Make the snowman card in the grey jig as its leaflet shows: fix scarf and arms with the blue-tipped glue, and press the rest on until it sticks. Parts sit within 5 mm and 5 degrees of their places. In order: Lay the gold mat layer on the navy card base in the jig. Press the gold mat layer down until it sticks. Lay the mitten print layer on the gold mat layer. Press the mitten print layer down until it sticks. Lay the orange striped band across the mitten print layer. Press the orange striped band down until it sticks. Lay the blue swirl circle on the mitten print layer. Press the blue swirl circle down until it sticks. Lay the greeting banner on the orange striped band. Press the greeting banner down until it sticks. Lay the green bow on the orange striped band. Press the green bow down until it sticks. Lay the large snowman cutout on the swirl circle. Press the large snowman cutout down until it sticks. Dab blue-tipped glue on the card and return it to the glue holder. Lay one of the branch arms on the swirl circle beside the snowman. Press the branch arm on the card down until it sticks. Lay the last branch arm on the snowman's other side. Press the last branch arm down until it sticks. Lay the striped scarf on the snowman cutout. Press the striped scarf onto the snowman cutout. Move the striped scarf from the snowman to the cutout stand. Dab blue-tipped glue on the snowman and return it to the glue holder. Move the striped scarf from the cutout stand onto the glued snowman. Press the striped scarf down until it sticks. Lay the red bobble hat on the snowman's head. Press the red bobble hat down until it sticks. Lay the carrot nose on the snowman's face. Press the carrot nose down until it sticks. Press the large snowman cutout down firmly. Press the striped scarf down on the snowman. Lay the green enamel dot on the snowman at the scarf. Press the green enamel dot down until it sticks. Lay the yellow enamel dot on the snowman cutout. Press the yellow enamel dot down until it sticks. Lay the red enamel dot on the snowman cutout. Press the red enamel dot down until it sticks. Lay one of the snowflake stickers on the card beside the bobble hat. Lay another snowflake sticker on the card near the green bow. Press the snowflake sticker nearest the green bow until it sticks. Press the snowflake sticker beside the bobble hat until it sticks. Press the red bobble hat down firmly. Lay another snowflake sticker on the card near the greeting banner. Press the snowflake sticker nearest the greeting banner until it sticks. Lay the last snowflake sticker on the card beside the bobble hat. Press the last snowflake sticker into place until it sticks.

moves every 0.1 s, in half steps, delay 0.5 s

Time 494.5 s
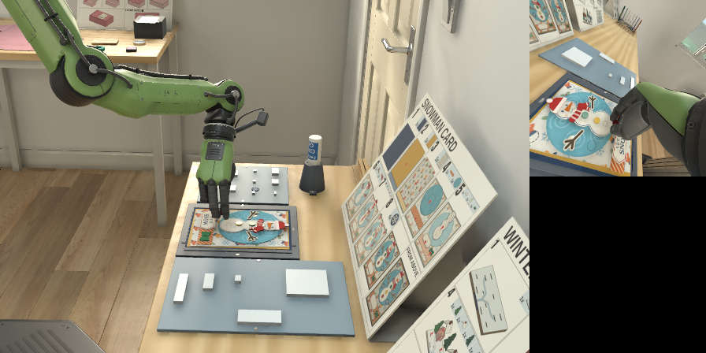C527 R484647511503600499484499401005t515536624i524556625m507556625r490542557e425577503

hold
R509502496502496502500
R518506492501492504500
R516512491
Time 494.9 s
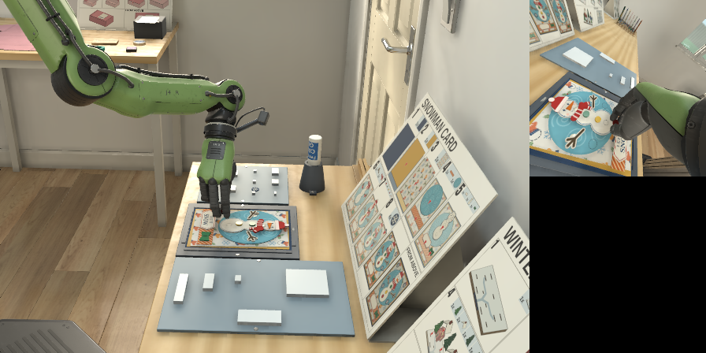C527 R484646511503600499484499401005t515536624i524556625m507556625r490542557e425577504

R509516496502498502500
R502516500502500502500
R500510500
R498506500
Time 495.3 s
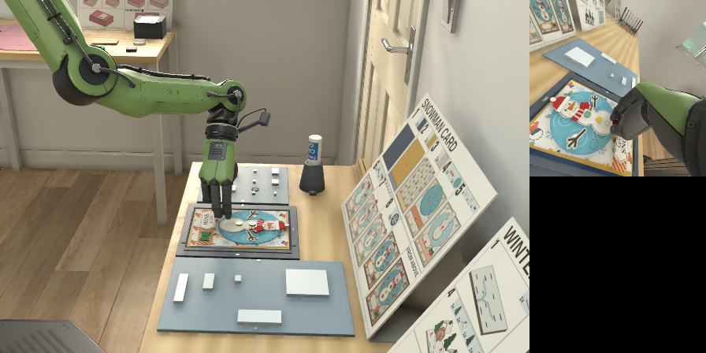C527 R486647511502600499486499401005t515536624i524556625m507556625r490542557e426577504

hold
hold
hold
hold
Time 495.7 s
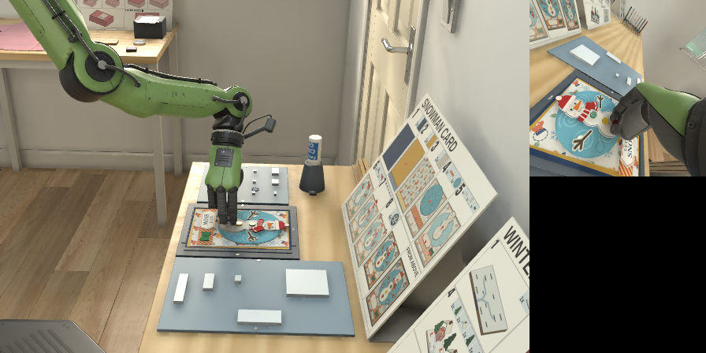C527 R487650510499600500488500401005t515536624i524556625m507556625r490542557e428576506

hold
R500498500
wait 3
Rt500503499i500498499m500498499
Rt500501500i500499500m500499500
Rt500499500i500502500m500502500
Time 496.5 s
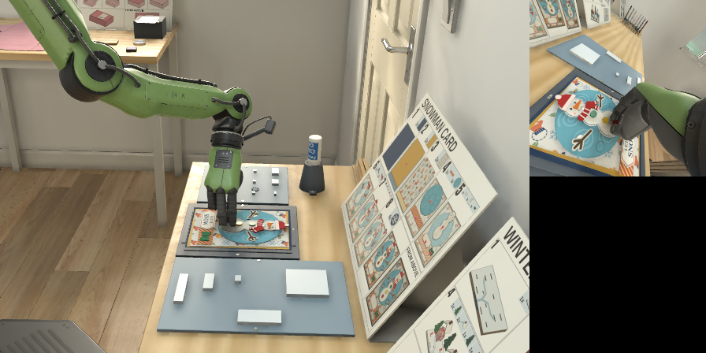C527 R487650510499600500487500401005t515536624i524556625m507556625r490542557e428576506

Rt500497500i500503500m500503500
Rt500496500i500504500m500504500
Rt500496500i500505500m500505500r500499502
Rt500498500r500499505
Rr500499506
Rr500500505
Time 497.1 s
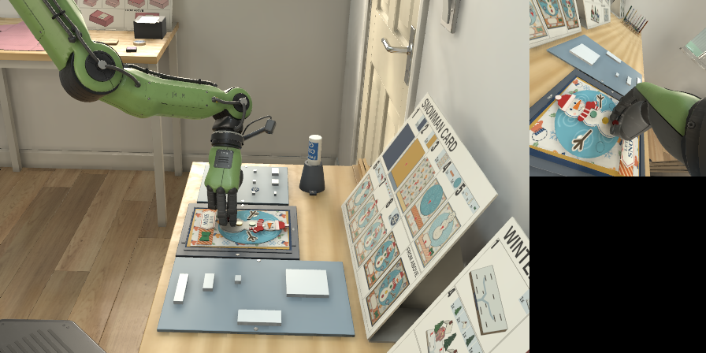C527 R487650510499600500487500401007t514535625i524557626m507556626r490542557e428576506

Rt501500500i499500500r500500504
R500496500
R498490500498498498500
R496486501500496498500
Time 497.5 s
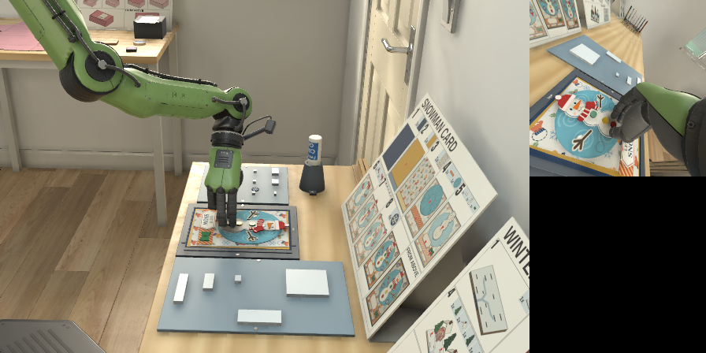C527 R487650510499600500487500401016t514531625i524562625m507562625r490541560e428576506

R493486505501494496500
R490488510503492495500
R485490513503488495500
R485490513505488495500
